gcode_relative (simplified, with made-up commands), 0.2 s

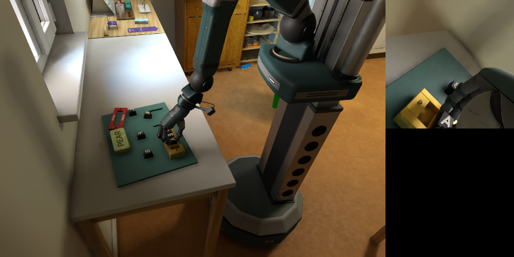R 507 166 852, 0 0 -100, 95 32 0, 19, tips 15 29 124, 21 64 125, 4 63 125. Camera 542 796 1479, -12 -73 -67, -99 14 3

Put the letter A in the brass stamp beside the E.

G91 G1 X-0.3 Y-0.3 Z0.0 A0.0 B0.0 C0.0 S4.5
M100 (thumb) 0.1 -3.1 0.9
M100 (index) 0.2 2.1 0.7
